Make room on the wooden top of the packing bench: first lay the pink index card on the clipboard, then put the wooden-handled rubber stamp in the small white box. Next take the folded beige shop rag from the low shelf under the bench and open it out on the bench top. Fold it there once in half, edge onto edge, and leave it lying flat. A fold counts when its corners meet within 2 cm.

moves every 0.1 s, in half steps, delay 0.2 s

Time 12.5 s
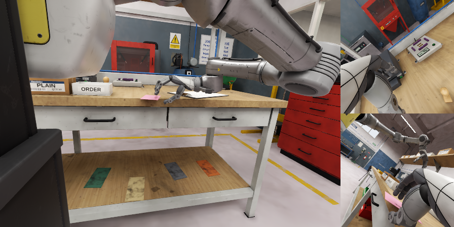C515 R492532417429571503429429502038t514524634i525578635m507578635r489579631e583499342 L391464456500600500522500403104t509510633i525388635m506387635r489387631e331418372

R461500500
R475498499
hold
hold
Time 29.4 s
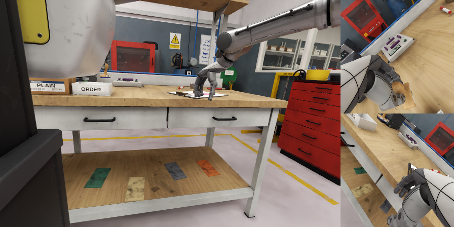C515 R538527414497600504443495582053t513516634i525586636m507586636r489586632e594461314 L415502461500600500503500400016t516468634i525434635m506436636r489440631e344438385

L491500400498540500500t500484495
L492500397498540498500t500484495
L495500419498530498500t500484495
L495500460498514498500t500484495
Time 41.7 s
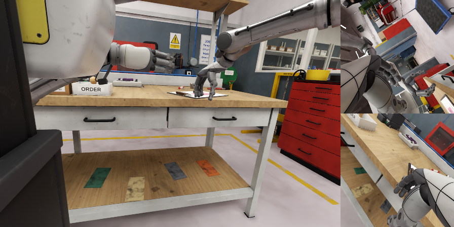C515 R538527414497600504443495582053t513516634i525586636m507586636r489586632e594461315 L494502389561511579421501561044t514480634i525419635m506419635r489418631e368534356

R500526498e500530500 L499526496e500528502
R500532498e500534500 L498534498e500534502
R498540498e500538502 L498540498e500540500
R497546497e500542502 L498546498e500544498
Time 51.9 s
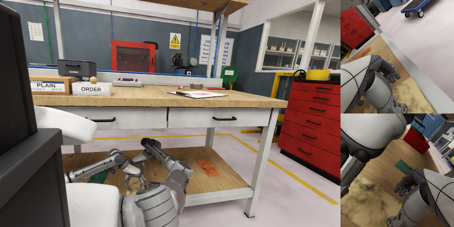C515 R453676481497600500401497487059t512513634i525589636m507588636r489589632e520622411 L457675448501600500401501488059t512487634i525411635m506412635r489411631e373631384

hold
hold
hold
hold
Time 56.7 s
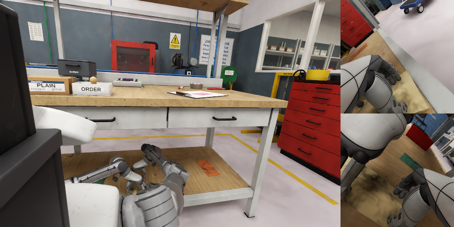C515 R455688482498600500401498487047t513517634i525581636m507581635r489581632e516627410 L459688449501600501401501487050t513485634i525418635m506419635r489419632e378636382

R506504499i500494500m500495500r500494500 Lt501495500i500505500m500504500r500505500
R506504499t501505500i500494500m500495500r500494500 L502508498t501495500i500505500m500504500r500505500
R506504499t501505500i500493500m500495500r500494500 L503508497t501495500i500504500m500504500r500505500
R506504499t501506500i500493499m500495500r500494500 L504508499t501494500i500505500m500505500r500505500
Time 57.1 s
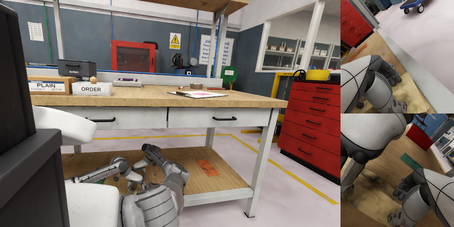C515 R455688482498600500401498487039t514520634i525576636m507575635r489573632e516627410 L460688450501600501401501487044t513483634i525423635m506423635r489426631e379635382

R506506499t501506500i500492499m500495500r500494500 L504508499t500498500i500505500m500505500r500505500
R506506499t501506500i500492499m500495500r500494500 L503508497i500505500m500505500r500506500
R506506499t501506500m500495500r500494500 L503508497i499505500m500505500r500506500
R505506497t501507500i500495500m500494500r500494500 L503508497i500505500m500505500r500506500
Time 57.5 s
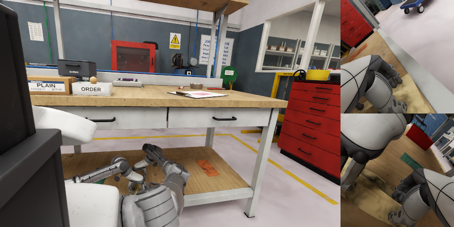C515 R456688482498600500401498487028t514525634i525569635m507569636r489565632e516627410 L461688450501600501401501487040t513484634i525428635m506428635r489432632e380635382

R505506497t501507500i500496500m500494500r500494500 L503508497i500506500m500505500r500506500
R506506499t501507499i500495500m500494499r500494499 L504508499i500506500m500506500r500506500
R506506499t501508499i500495500m500494499r500494499e498494502 Li500506500m500506500r500506500
R506506499t501508500i500495500m500494500r500495500e500496500 L502510498i500506500m500506500r500506500
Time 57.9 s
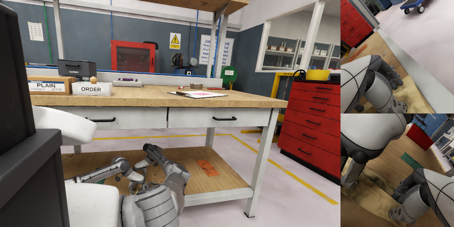C515 R457688482498600500401498487017t515530635i525563635m507563636r489557632e517627410 L462688450501600501401501487035t513485634i525433636m506433636r489440632e381635382

R506504499t500502500i500494500m500495500 L502510498i500507500m500506500r500506500
R505506497i499493499m500495500 L502510498i500507499m500506499
R506506499i499493499m500494500 L502510498i500507499m500506499
R508506498t501505499i499497499m500499499 L502510500i500506499m500506500
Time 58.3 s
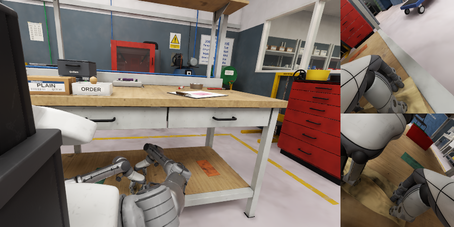C515 R458688482498600500401498487006t516534635i525557636m507556635r489552632e518626410 L464688450501600501401501487027t513484634i525440636m507440636r489447632e382635382

R508506498t501511498i499496498m500500499 L502508500i499506499m500505500
R508504498t502514497i499495498m499499499 L502508498m500506500
R506504499t501512497 L502508498t502487499m500501499
R506504499t501511497 L502508498t502482498i499504498m500502498
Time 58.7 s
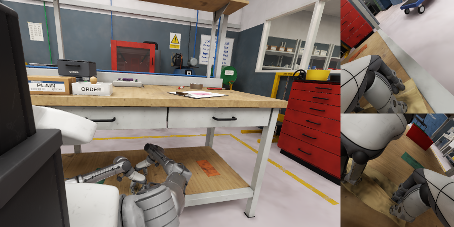C515 R460688482498600500401498487002t516537634i525555635m507555635r489551632e518626410 L464688450501600501401501487022t513484634i525447635m507446636r489449632e383634382

R506504499t501511497 L502508500t502481498i499505498m499503498
R506504499t501511497 L504508499t502485498
R506504499t501511497 L505506497t501489499i499503499m500504500
Rt501511497 Lt501490499
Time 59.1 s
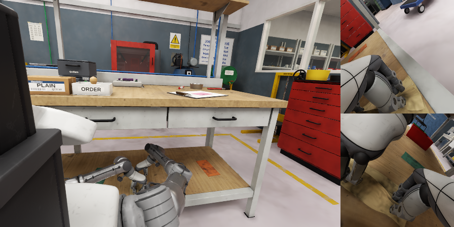C515 R460688482497600500401497487001t516538634i525554635m506555635r489551632e519626410 L465688450500600501401500487006t515472633i524451634m506448634r489449632e384634382

Rt501511497i498494498 Lt501489498m500504499
Rt501511497 Lt501489498
Rt501512497m500496499 Lt501489498
Rt501512496m500496498 Lt501489498
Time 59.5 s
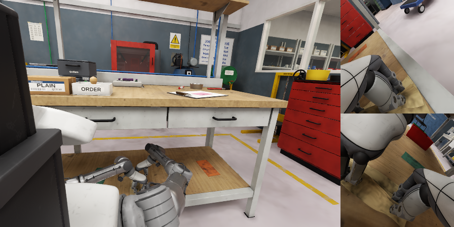C515 R461688482497600500401497487001t516538635i525554636m506555635r489551632e519626410 L465688450500600501401501487004t515470634i524451634m507450635r489449632e384634383

Rt501512496i499493497 Lt501489498
Rt501512496m500496498 Lt501489498
Rt501512497 Lt501489498
Rt501512497 Lt501489498
R502498500t501512497 L500500498t501489498
R502482498t501512497 L500486498t501489498
R500464498t501512496 L500468498t501490498
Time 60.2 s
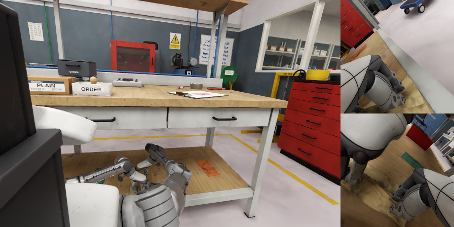C515 R461688482498600500401498487001t516538635i525554636m507555635r489551632e519626410 L465688450500600501401501487003t515469634i524451634m506449635r489449632e385634383

R500450498t501512497 L499452496t501491497
R501444496t501512497 L499444496t501491497
R501438494t501512497 L501436494t501491497
R503430493t501512497m500494498 L500430492t501491498
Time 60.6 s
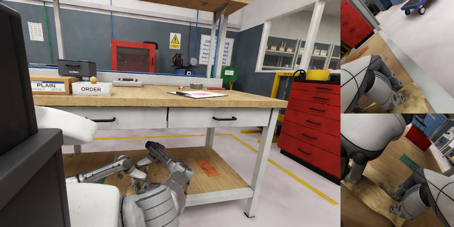C515 R461682482498600500401498487000t516538635i525554636m507556636r489551632e521624410 L466682450501600501401501487001t516467634i524451634m507449635r489449632e383632383

R500428492t501512496 L500428492t501491498
R500428492t501512496 L501430494t501491498
R500428492t501512496i498492497e513466505 L503428493t501491498
R503442493t501512496m499494497 L503442493t501491498
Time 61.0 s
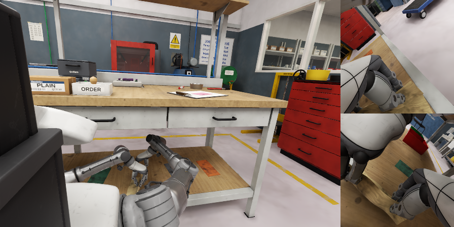C515 R461668481498600500401498487000t517539635i525554636m507556637r489551632e526619410 L466668449501600501401501487001t516467634i524451634m506449635r489449632e380628386

R501470496t501512496 L499468496t501491498
R500492498t501513496 Lt501491497
Rt501513496 Lt501491497
Rt501513496 Lt501491498
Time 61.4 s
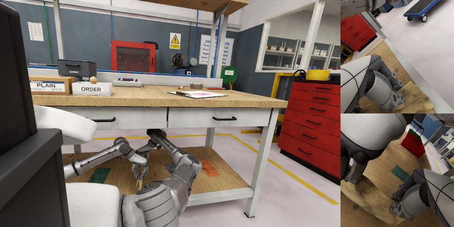C515 R462656480498600500401498487000t516538635i525554635m507555636r489551632e529613411 L466657448501600501401501487001t516467634i524451634m507449635r489449632e379623388

Rt501513496 Lt501491498
Rt501513496 Lt501491498
Rt501513496 Lt501491498
R505498493t502518494i497490496m499493496 L504498491t501486496i498507497m499504498
R523496466500504500500t504531487i495483492m499489494 L519498465500504500500t503472489i496514493m499508495
R542496440500506500500t506544476i493475487m498485491 L534496441500506500500t505459480i493521488m499513492
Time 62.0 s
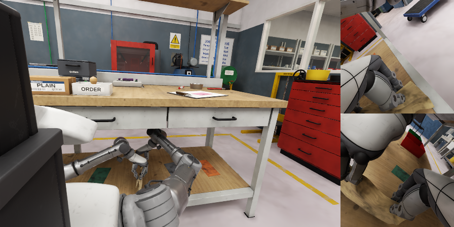C515 R462656480498600500401498487000t516538635i525554635m507555636r489551632e529613411 L466657448501600501401501487001t516467634i524451634m507449635r489449632e379623388

R552496427500508500500t506544476 L542494430500506500500t505459480
R552496427500508500500t506544475m497484491 L544496427500508500500t505459480
R552496427500506500500t506545475 L544498427500508498500t505459479
R552496427498506500500t506545475i493475486m497483491 L542496430498508498500t505459479
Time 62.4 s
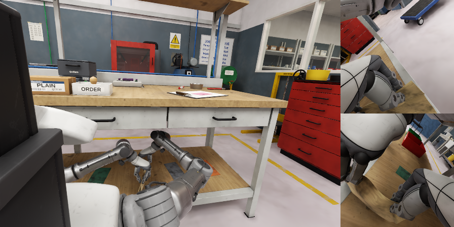C515 R469656470498600501400498491000t517539635i525552635m509556636r489551632e543615403 L472656437501600501400501490000t516466634i524452634m506449635r489449632e379626386

R552496427498508500500t506545475e575486439 L542494430498508500500t505459479
R554494427498508500500t506545475 L542494428500506500500t505459479
R551494425498506500500t506545475 L542494428500506500500t505459479
R552492427498506500500t506545475 L542494430500508500500t505459479
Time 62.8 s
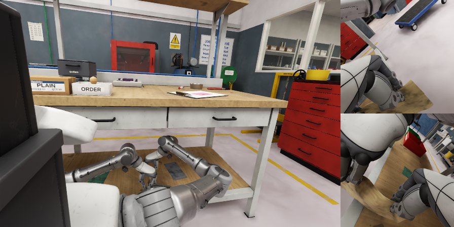C515 R481655454498600501400498496000t517539634i525552635m508556637r489551632e561614391 L482656422501600500400501496000t516466633i525451634m506448636r489449632e382630385

R552490427498508500500t506545475 L542490430500510500500t505459479e521492504
R552490427498510500500t506545475 L542490428498510498500t505459479e513472514
R552488429498510500500t506545475 L540488430498510498500t505459479e516466515
R552488429498510500500t506545475 L540486430500510500500t505459479e518458517
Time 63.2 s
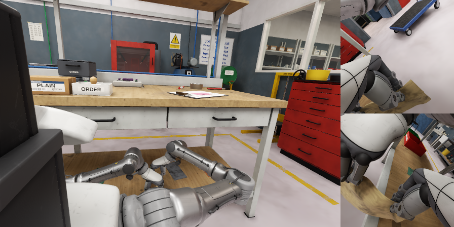C515 R492654439498600501400498502000t517539634i525552635m508556637r489551632e575608375 L491655407501600501400501502000t516466633i525451634m506448636r489449632e387631384

R552488429500510500500t506545475 L542486430500510500500t505459479e521446520
R552488429500508500500t506545475 L540488430500510498500t505459479e523440520
R549488434498508500500t506545475 L537488435500510498500t505459479e526440517
R546488437498508498500t506545475e484330452 L536488439500508500500t505459479e529440512
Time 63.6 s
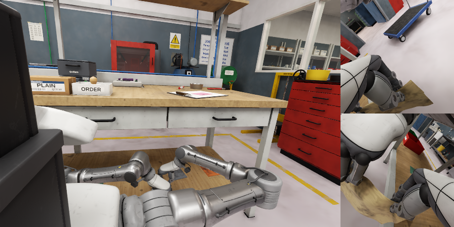C515 R503652424497600501401497510000t517539634i525552635m508556637r489551632e586592358 L501652391501600500400501509000t516466633i525451634m506448636r489449632e390621388

R540490438498506498500t506545475e445294483 L534488441500508500500t505459479e533442511
R540488440500506498500t506545475e432324490 L534488439500508498500t505459479e534442507
R539488453500508500500t506545475e455398479 L528492449498506498500t505459479e531452503
R523490475t506545475 L514494472t505459479e518478500
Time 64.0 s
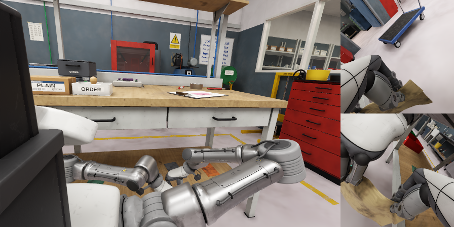C515 R513650410498600501401498515000t517539634i525552635m508556637r489551632e582555348 L509650378501600501401500516000t516466633i525451634m506448636r489449632e397608391

Rt506545475 Lt505459479e504492501
Rt506545475 Lt505459479
Rt506545475 Lt505459479
Rt506545475 Lt505459479
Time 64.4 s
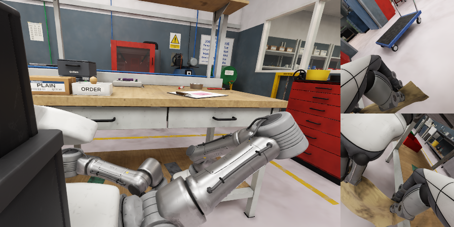C515 R518649404498600501402497519000t517539634i525552635m508556637r489551632e576541345 L512649371501600500402501518000t516466633i525451634m506448636r489449632e401601392

Rt506545475 Lt505459479
Rt506545475 Lt505459479
R500498500t506545475 L500498498t505459479
Rt506545475 Lt505459479
